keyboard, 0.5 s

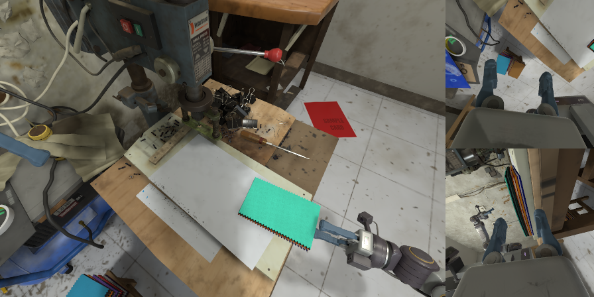R 235 496 115, -90 10 42, 8 100 -5, 46. L -303 236 165, 4 99 15, 97 0 -25, 72. Base. Head -3 54. Camera 1126, 0 81 58, 100 0 0

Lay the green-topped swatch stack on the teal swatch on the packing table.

R> a17 f1 w10
